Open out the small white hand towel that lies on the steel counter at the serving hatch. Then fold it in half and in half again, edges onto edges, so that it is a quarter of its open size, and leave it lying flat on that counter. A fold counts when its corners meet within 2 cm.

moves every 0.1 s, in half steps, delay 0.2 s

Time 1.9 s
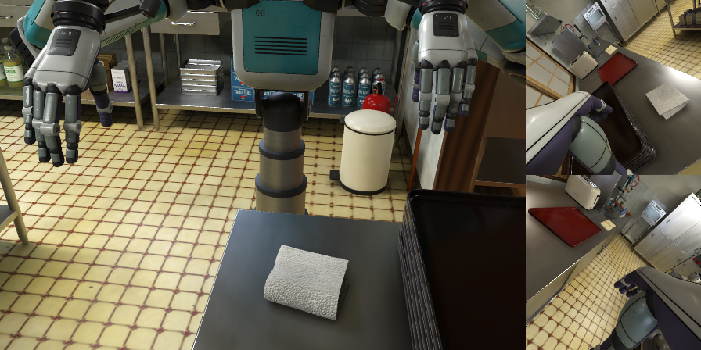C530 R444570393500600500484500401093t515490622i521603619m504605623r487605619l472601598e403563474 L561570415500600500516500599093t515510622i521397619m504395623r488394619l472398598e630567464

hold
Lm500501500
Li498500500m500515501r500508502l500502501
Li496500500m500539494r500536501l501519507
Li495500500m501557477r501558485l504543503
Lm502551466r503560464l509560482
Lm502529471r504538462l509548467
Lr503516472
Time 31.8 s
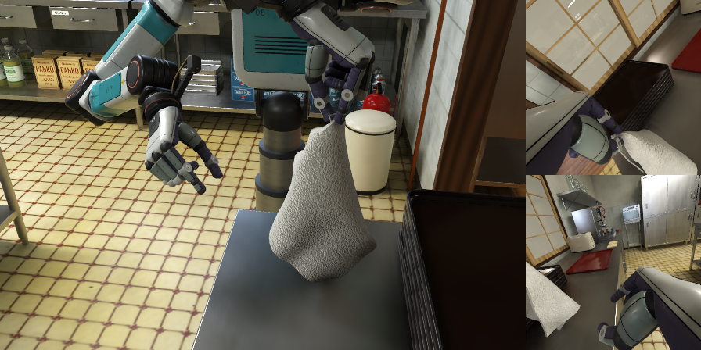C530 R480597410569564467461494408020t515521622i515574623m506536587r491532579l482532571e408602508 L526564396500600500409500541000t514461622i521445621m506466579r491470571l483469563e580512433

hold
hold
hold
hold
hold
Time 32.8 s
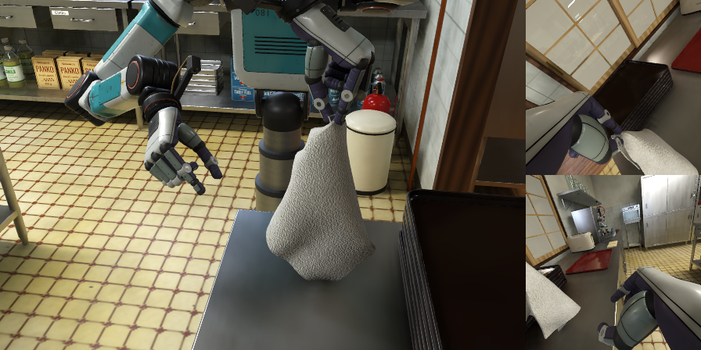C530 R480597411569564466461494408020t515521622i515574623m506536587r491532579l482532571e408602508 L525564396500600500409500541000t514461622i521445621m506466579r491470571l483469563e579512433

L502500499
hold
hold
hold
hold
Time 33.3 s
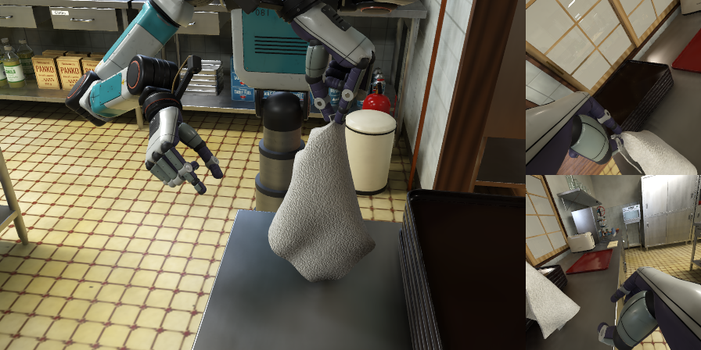C530 R480597410569564467461494408020t515521622i515574623m506536587r491532579l482532571e408602508 L526564396500600500409500541000t514461622i521445621m506466579r491470571l483469563e580512433

hold
L498498501
hold
hold
hold
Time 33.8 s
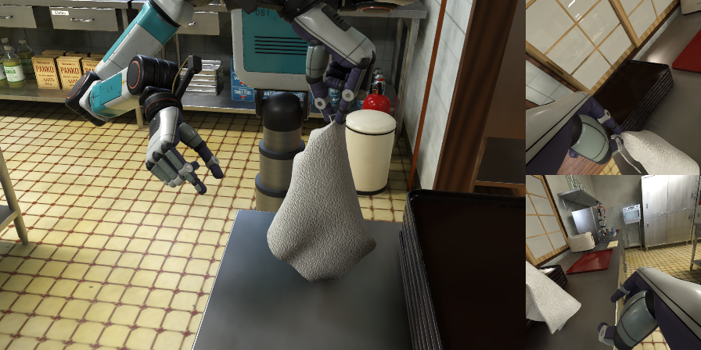C530 R480597410569564467461494408020t515521622i515574623m506536587r491532579l482532571e408602508 L526564396500600500409500541000t514461622i521445621m506466579r491470571l483469563e580512433

hold
hold
hold
hold
L501498502
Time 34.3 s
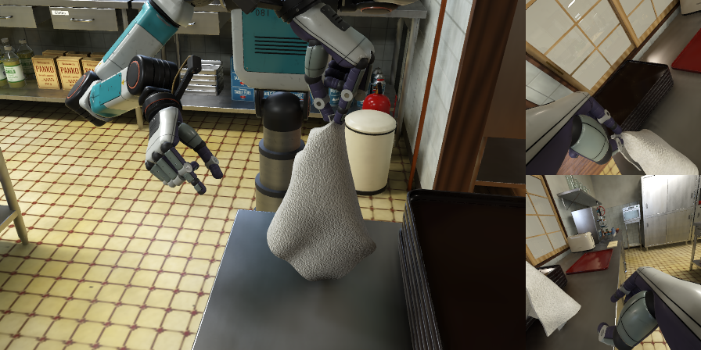C530 R480597410569564467461494408020t515521622i515574623m506536587r491532579l482532571e408602508 L526564396500600500409500541000t514461622i521445621m506466579r491470571l483469563e580512433

hold
hold
hold
hold
L498498499
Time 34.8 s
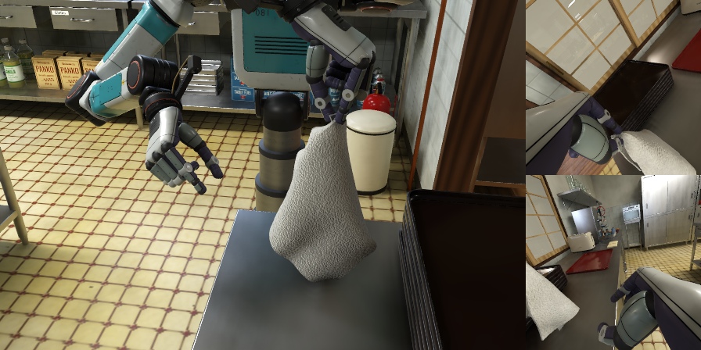C530 R480597410569564467461494408020t515521622i515574623m506536587r491532579l482532571e408602508 L526564397500600500409500541000t514461622i521445621m506466579r491470571l483469563e580512433

hold
L501500502
hold
hold
L500498500
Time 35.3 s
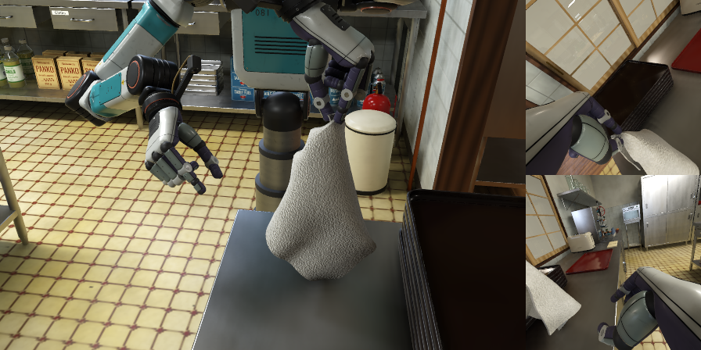C530 R480597410569564467461494408020t515521622i515574623m506536587r491532579l482532571e408602508 L526564397500600500409500541000t514461622i521445621m506466579r491470571l483469563e580512433

hold
hold
hold
hold
hold
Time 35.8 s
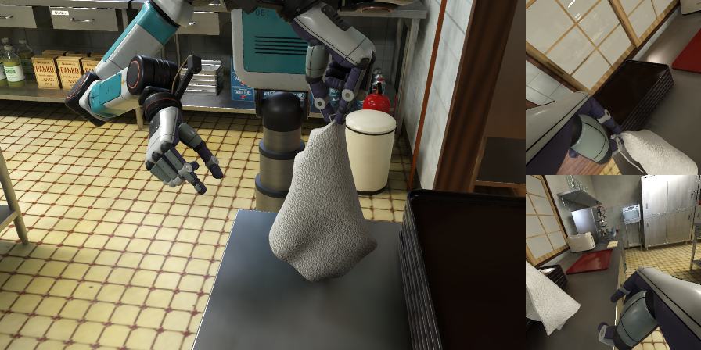C530 R480597410569564467461494408020t515521622i515574623m506536587r491532579l482532571e408602508 L526564396500600500409500541000t514461622i521445621m506466579r491470571l483469563e580512433

L500500500
L502500501
hold
hold
L500498500
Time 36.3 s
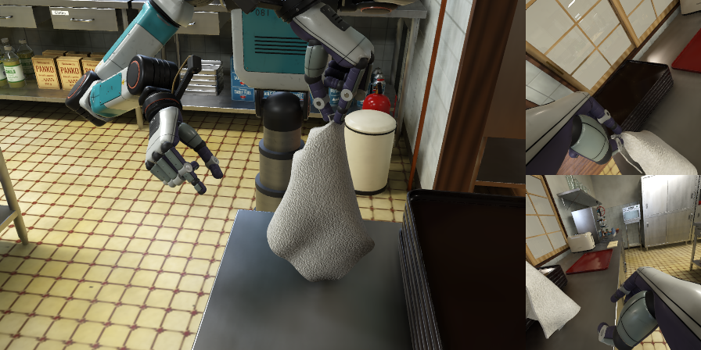C530 R480597410569564467461494408020t515521622i515574623m506536587r491532579l482532571e408602508 L526564397500600500409500541000t514461622i521445621m506466579r491470571l483469563e580512433

hold
L498498501
hold
hold
L502500501
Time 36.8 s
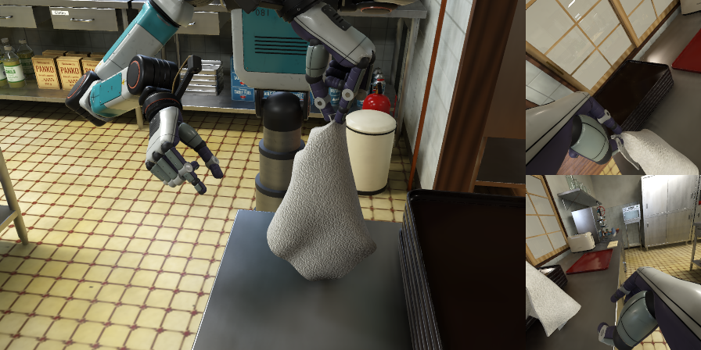C530 R480597410569564467461494408020t515521622i515574623m506536587r491532579l482532571e408602508 L526564396500600500409500541000t514461622i521445621m506466579r491470571l483469563e580512433

hold
hold
hold
hold
hold
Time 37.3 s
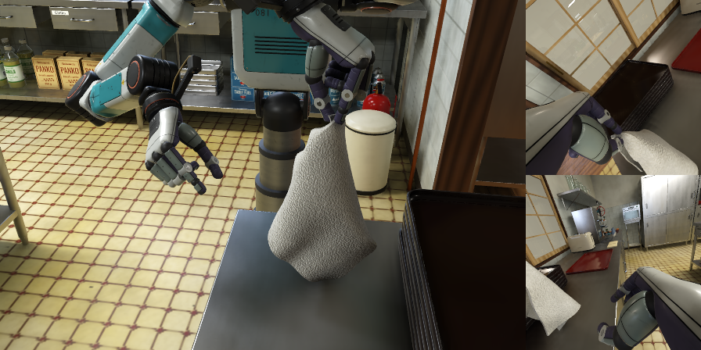C530 R480597410569564467461494408020t515521622i515574623m506536587r491532579l482532571e408602508 L526564396500600500409500541000t514461622i521445621m506466579r491470571l483469563e580512433

hold
hold
hold
hold
R513500504500514500500e523522494
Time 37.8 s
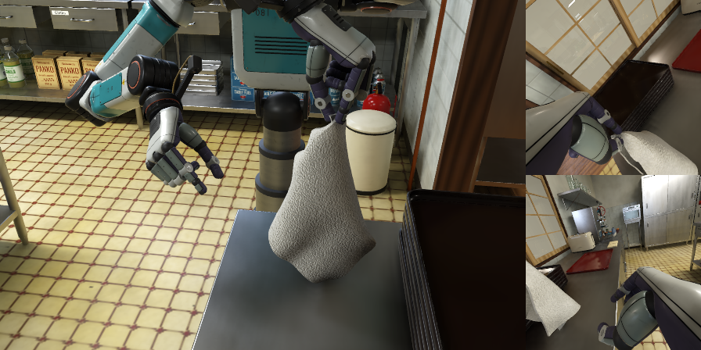C530 R480597410569564467461494408020t515521622i515574623m506536587r491532579l482532571e408602508 L526564397500600500409500541000t514461622i521445621m506466579r491470571l483469563e580512433

R531502507500530500500t500498500i500502500e556546487
R539500509498534499500
R539498509498534499500
R537502509501534498500
R537500509500534500500
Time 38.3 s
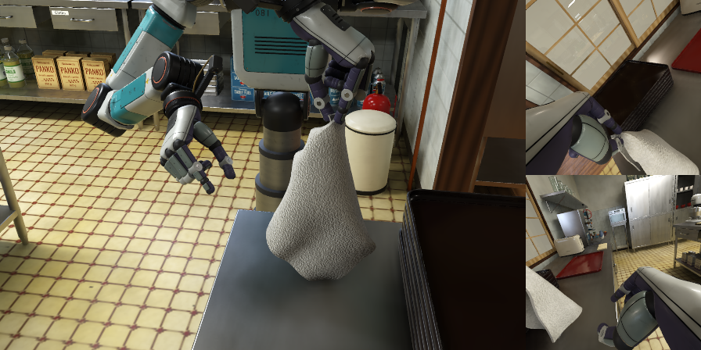C530 R487597411559564451440494420022t515519622i515576623m506537587r491532579l482532571e423612504 L526564396500600500409500541000t514461622i521445621m506466579r491470571l483469563e580512433

R537500509498536499500
R537500509498536499500e585526480
R536500506500534500500
R536500506500534500500
R538500507498534499500
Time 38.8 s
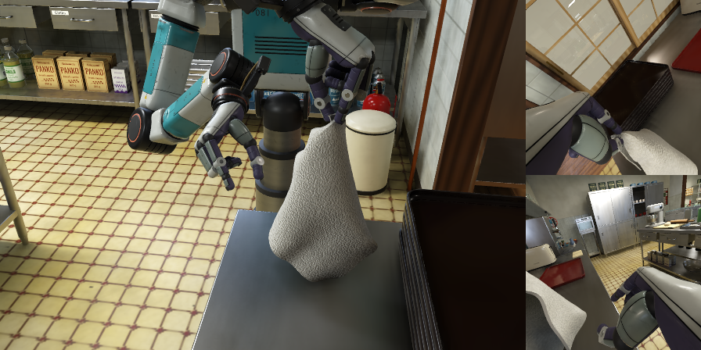C530 R496598413543563435419494441022t515519622i515576623m506537587r491532579l482532571e447621499 L526564396500600500409500541000t514461622i521445621m506466579r491470571l483469563e580513433

R539500509498534499500
R538500507500534500500e574496480
R536502504500534500500e561488467
R537502502498532499500e552482463
R533502501498532499500e559484475 L499498502
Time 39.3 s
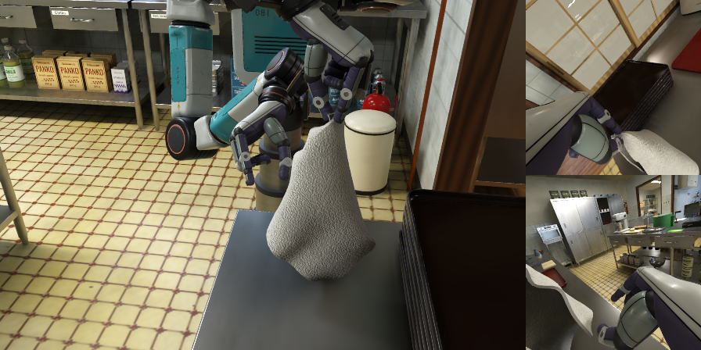C530 R505598414519562424404495471022t515519622i515576623m506537587r491532579l482532571e468621493 L526564396500600500409500541000t514461622i521445621m506466579r491470571l483469563e580513433

R528508496500528500500e563488491
R525514486500520500500e552492498
R513520477500512500500e524492490
R505526468e495490480
R500528465e480490474
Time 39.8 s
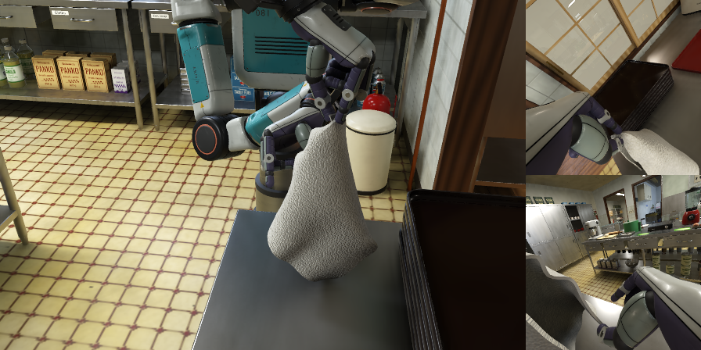C530 R513601412500561421400494496022t515519622i515576623m506537587r491532579l482532571e482617489 L526564396500600500409500541000t514461622i521445621m506466579r491470571l483469563e580513433

R499526466e479488473
R499516481e488492484
hold
hold
R500498500
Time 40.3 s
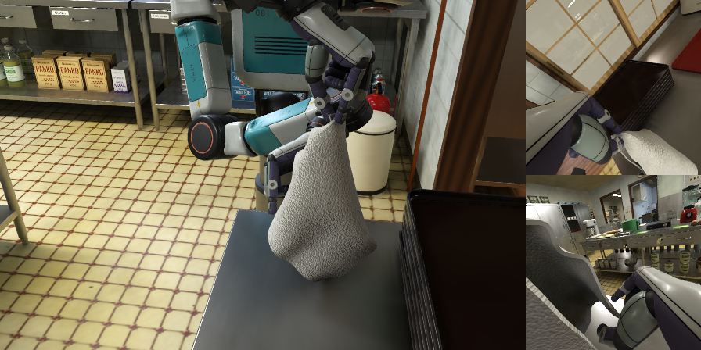C530 R513607405499561421400494497022t515519622i515576623m506537587r491532579l482532571e478615484 L526564396500600500409500541000t514461622i521445621m506466579r491470571l483469563e580512433

hold
hold
R501496502
hold
R500498500
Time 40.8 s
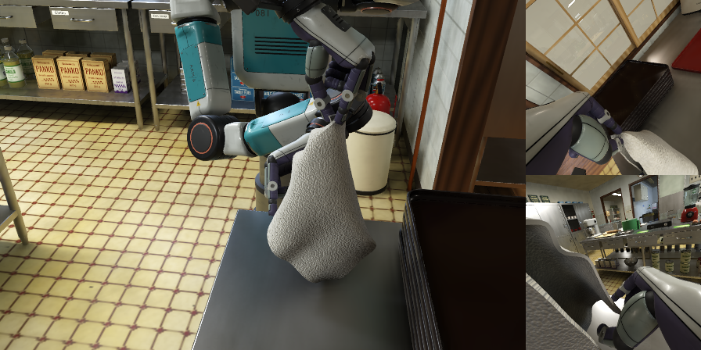C530 R513607405499561421400494497022t515519622i515576623m506537587r491532579l482532571e478615484 L526564397500600500409500541000t514461622i521445621m506466579r491470571l483469563e580512433

hold
hold
hold
hold
hold
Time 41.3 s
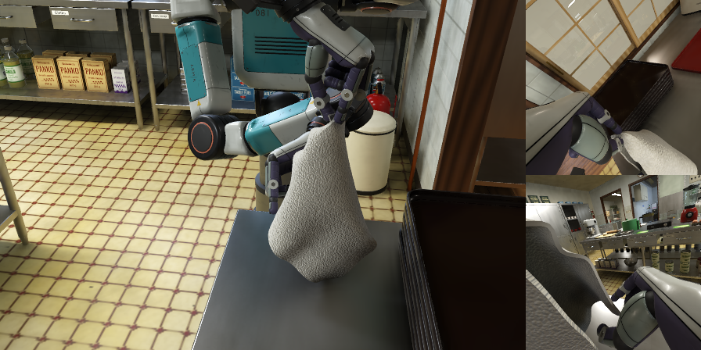C530 R513606405499561421400494497022t515519622i515576623m506537587r491532579l482532571e478615484 L526564396500600500409500541000t514461622i521445621m506466579r491470571l483469563e579512433

hold
Rt500503500i500491500e495498496
R499498504t500506500i500488499
R498498506t500509500
R498500506t500511500i501494499
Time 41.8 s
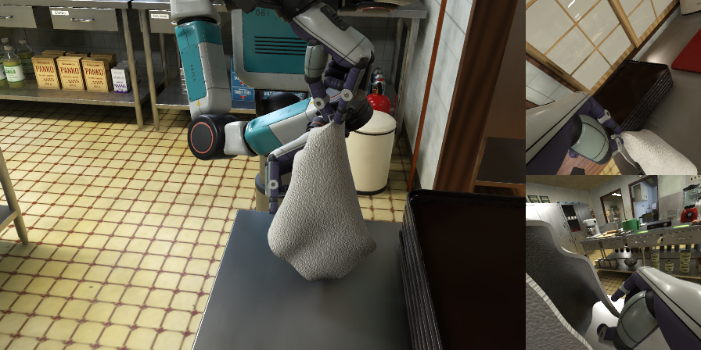C530 R513606405499561421400494497019t515520622i515571623m506537587r491532579l482532571e478615484 L526564396500600500409500541000t514461622i521445621m506466579r491470571l483469563e580512433

R499500504t500506500i500498500
R499498504t500504500
R499498504t500503500i500501500
R499498504i500499500
R498498506t501509497i501492498m500499499r500499498l501500499 L501498502
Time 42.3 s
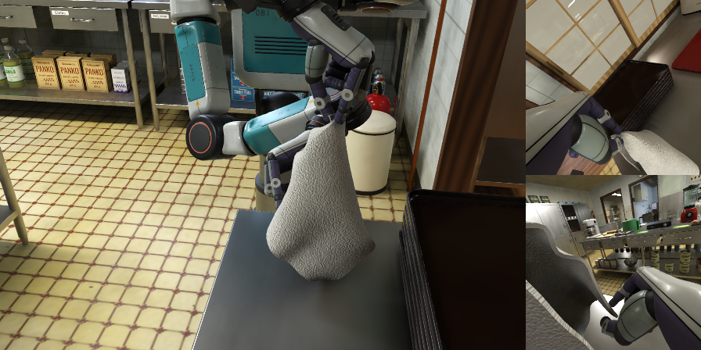C530 R512606406499561421400494497005t515531622i516564622m506537587r491532579l482532571e477615484 L526564396500600500409500541000t514461622i521445621m506466579r491470571l483469563e580512433

R498498506t500501500i500503501m500499500r500500499l501500500
R499500502i500502500m500500501
R502500501m500501501
L499498502
Ri500501500
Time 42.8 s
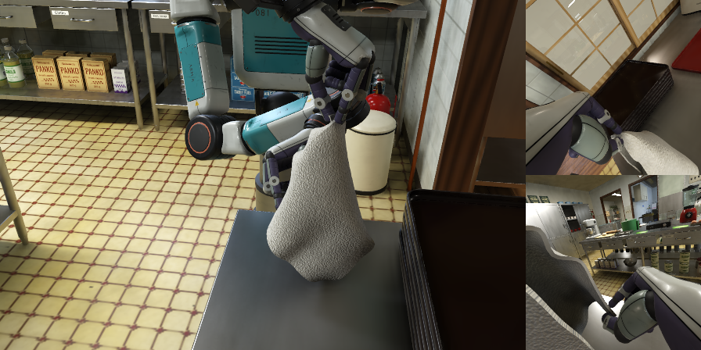C530 R512606407499561421400494497001t515534622i516564622m506536587r491532578l482532570e477616485 L526564396500600500409500541000t514461622i521445621m506466579r491470571l483469563e580513433

R500498500i500502501
hold
R498498501
Ri500497500
Rt501510496i501490498m500499498r500499498l500500499
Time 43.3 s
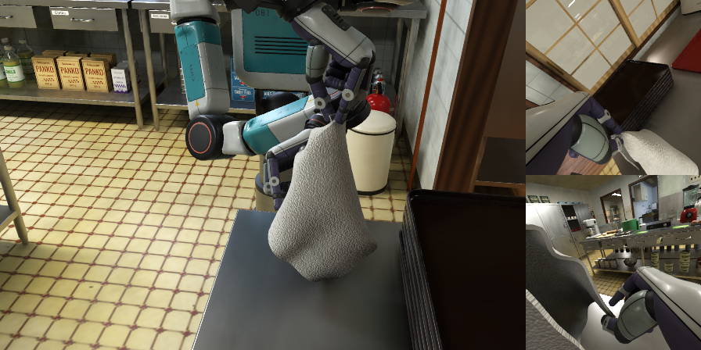C530 R512606406499561421400494497003t515533622i516566623m506537587r491532578l482532570e477615485 L526564396500600500409500541000t514461622i521445621m506466579r491470571l483469563e580512433

Rt502521491i503478494m500498496r500499496l501500497
Rt500498500i500501500m500499500r500500499l500501501
Rt499492502i499506501m500500501r500500501
Rt500499502i502498500m500501502l500501502
Rt501507500i503492498
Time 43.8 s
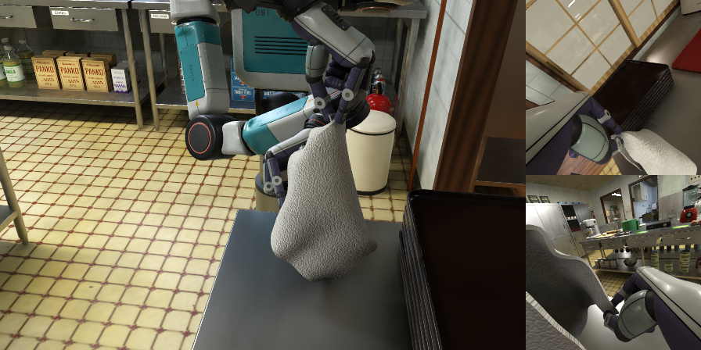C530 R512606407499561421400494497000t516538620i516558622m506535585r491531577l482532569e477616485 L526564396500600500409500541000t514461622i521445621m506466579r491470571l483469563e580512433

Ri503491498l501500500
R499498502i503495499 L499498502
hold
L498500499
hold
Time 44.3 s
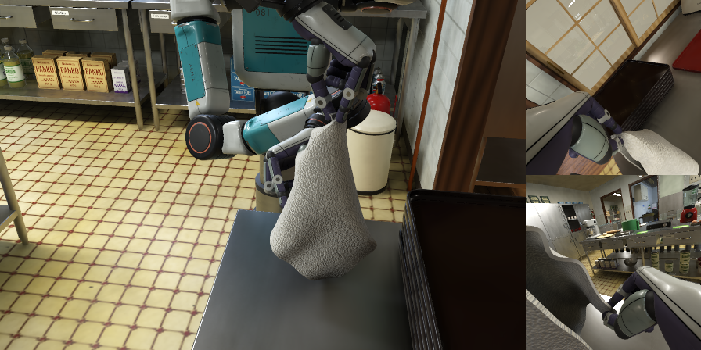C530 R512606407499561421400494497000t517539622i521557621m506536587r491531578l482532570e477616485 L526564397500600500409500541000t514461622i521445621m506466579r491470571l483469563e580512433

hold
hold
hold
hold
hold
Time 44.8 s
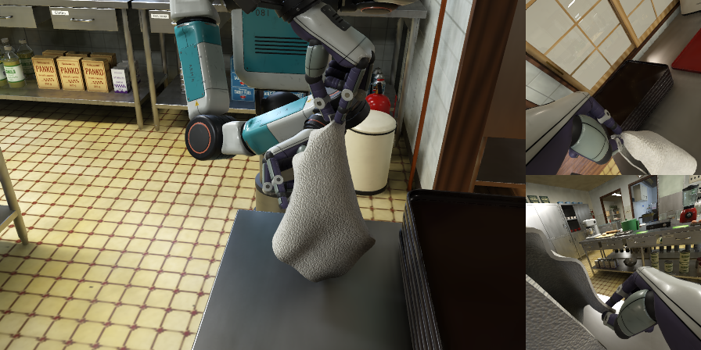C530 R512606406499561421400494497000t517539622i522556621m506536587r491531578l482532570e477616484 L526564396500600500409500541000t514461622i521445621m506466579r491470571l483469563e580512433

hold
R503500503
hold
hold
hold
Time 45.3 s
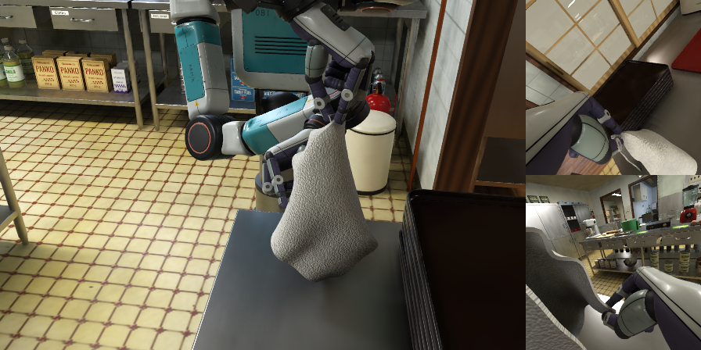C530 R512606407499561421400494497000t517539622i522556621m506536587r491531578l482532570e477616485 L526564397500600500409500541000t514461622i521445621m506466579r491470571l483469563e580513433

hold
hold
L499498502
hold
hold
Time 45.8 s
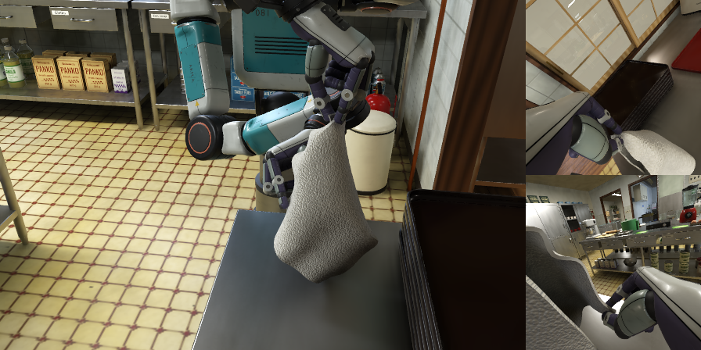C530 R512606407499561421400494497000t517539622i522556621m506536587r491531578l482532570e477616485 L526563397500600500409500541000t514461622i521445621m506466579r491470571l483469563e580512433

hold
hold
hold
hold
hold
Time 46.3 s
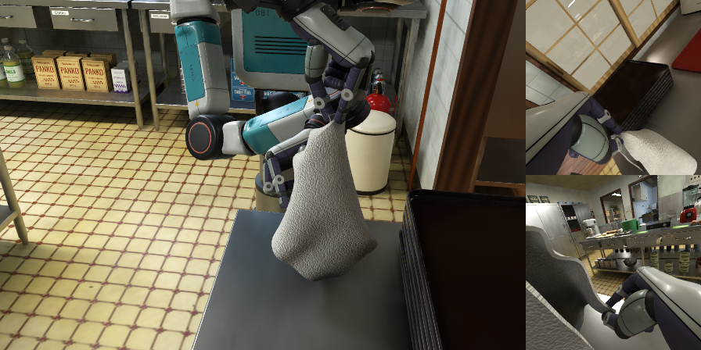C530 R512606407499561421400494497000t517539622i522556621m506536587r491531578l482532570e477616485 L526564396500600500409500541000t514461622i521445621m506466579r491470571l483469563e580513433

hold
hold
hold
hold
hold
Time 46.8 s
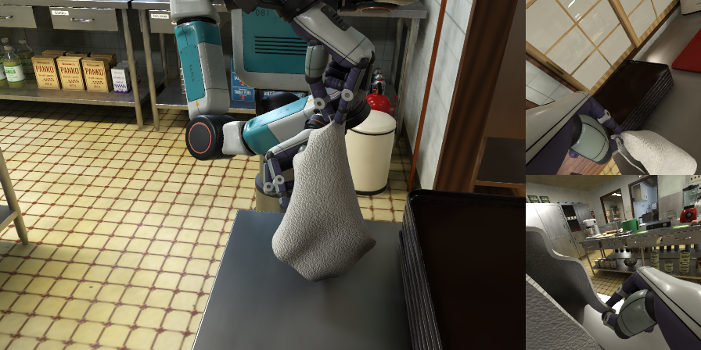C530 R512606407499561421400494497000t517539622i522556621m506536587r491531578l482532570e477616485 L526564396500600500409500541000t514461622i521445621m506466579r491470571l483469563e580513433

hold
hold
hold
hold
hold
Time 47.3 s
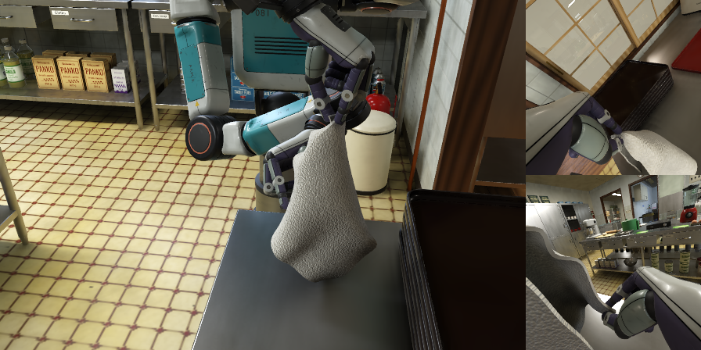C530 R512606407499561421400494497000t517539622i522556621m506536587r491531578l482532570e477616485 L526564397500600500409500541000t514461622i521445621m506466579r491470571l483469563e580513433

hold
hold
hold
hold
hold
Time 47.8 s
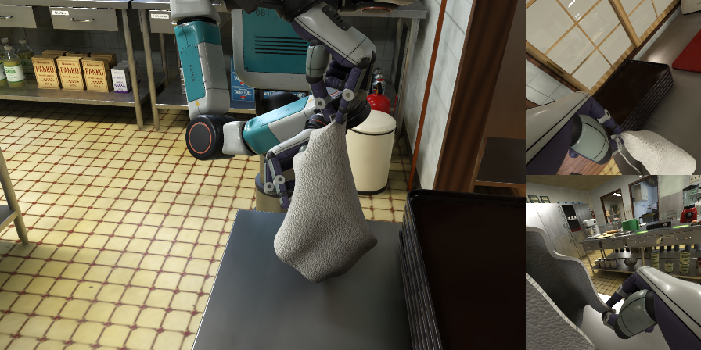C530 R512606407499561421400494497000t517539622i522556621m506536587r491531578l482532570e477616485 L526564397500600500409500541000t514461622i521445621m506466579r491470571l483469563e580513433

hold
hold
hold
R490490505504486501500e469500493 L502500507500512500500e507480510
R481484509510472503500e439500489 L503500511502524501500e516466517
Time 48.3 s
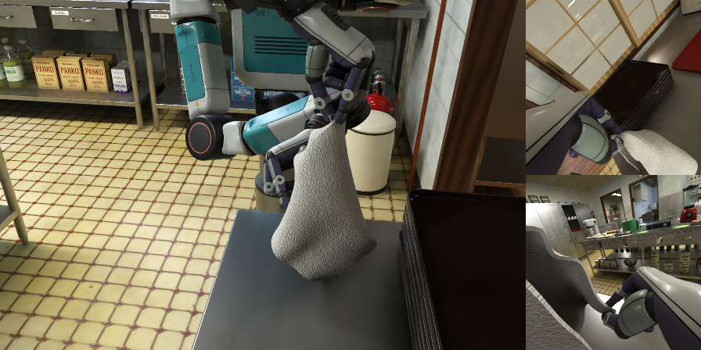C530 R512606407499561421400494497000t517539622i522556621m506536587r491531578l482532570e477616485 L526564396500600500409500541000t514461622i521445621m506466579r491470571l483469563e580513433

R476482512511468505500e442504500 L504498516502528501500e519466520
R478482510511466505500e452506509 L504500516502528501500e519468520
R478480510511466505500 L506500514502528501500e519470520
R478480512512468503500 L504498516501528498500e519472520
R478480510512468503500 L504498516501528498500e522482517
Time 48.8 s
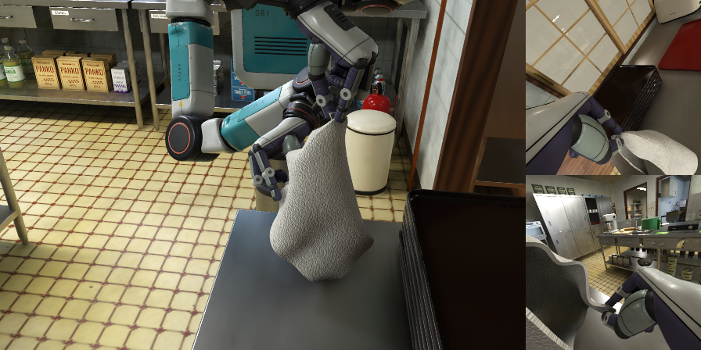C530 R508602409517568429405493470000t517538622i522556621m506536587r491531578l482532570e462616485 L527564399500600502420499560000t515461622i521445621m506466579r491470571l483469563e585504438

R479482507511466505500 L507502512502528501500e530496513
R481482507511466505500 L507500510502528501500
R481482509511468505500 L504500514502526501500
R479480509511468505500 L504500514502526501500
R477480508512468503500 L504500514502528501500
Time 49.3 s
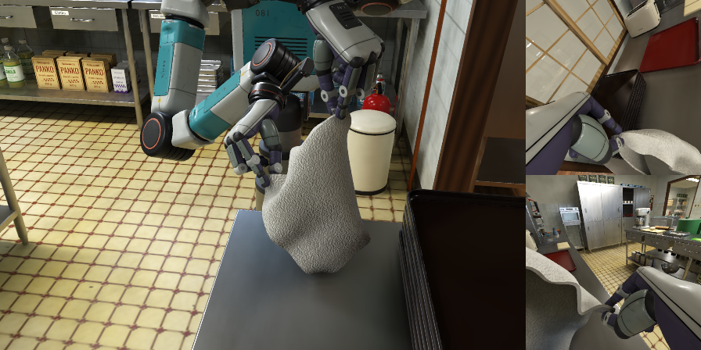C530 R502597413535577447422494438000t517538623i522555621m506536587r491531578l482532570e449615485 L528564404501600503441498581000t515461622i521445621m506466579r491470571l483469563e592502442

R479482509512468503500e454482495 L504500514502528501500
R478482510511468505500e444472490 L502500515502528501500
R479482509511468505500e447472489 L502500513502528501500
R481482509512468503500e457476492 L504502514502528501500
R485482510512466503500 L506502514502528501500e531520509
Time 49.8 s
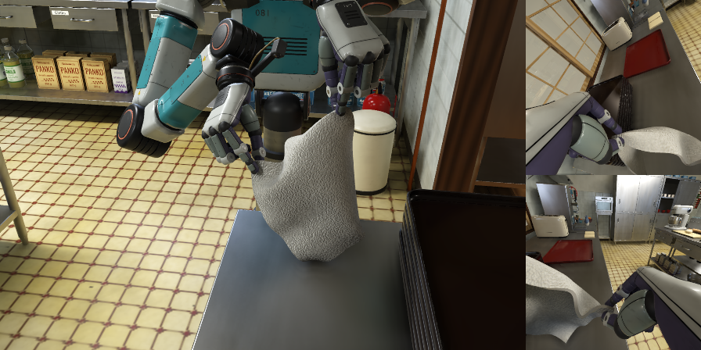C530 R496593416545584469445499417000t517538623i521555621m506536587r491531578l482532570e436609483 L529565407502600504465497594000t515461622i521445621m506466579r491470571l483469563e600504445

R486482513512466503500 L506500516502528501500
R487480517511468505500 L507502521504528501500
R487476525512470508500e463462483 L508504529507526504500
R488474534516472509500e449442475 L512512539513526506500
R489470545519474512500e444430471 L513516549518526509500
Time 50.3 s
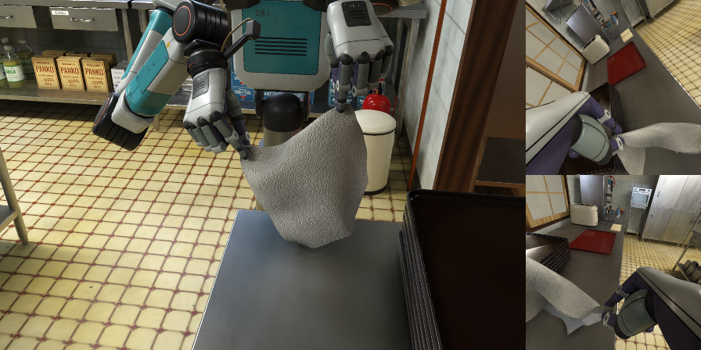C530 R493588420547588491470506405000t517538623i521555621m506536587r491531578l482532570e427601480 L531565412502600506489494599000t516461622i521445621m506466579r491470571l483469563e610508449

R493468552519474514500e450426471 L514518554522524510500
R497470555519472514500e456424473 L515518556522524510500
R497472555519472512500e461424476 L513518556520526510500
R497470555521474512500e467424478 L514518554520526510500
R499470556521474514500e473422478 L515520556522526510500
